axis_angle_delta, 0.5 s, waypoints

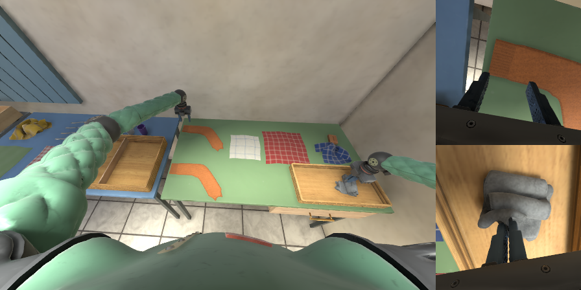R 493 -767 873, 0 0 -100, -100 0 0, 5. L 970 246 902, 0 0 -100, -5 -100 0, 56. Base. Head 0 52. Camera 139 -6 1668, 61 0 -79, 0 -100 0

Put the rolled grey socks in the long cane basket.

right position: -0.3 -1.7 -0.4; rotation: -0.27 -0.13 0.95 0.6; gripper: 0.6
left position: 0.0 0.0 0.0
base: 0.0 0.1 0.0
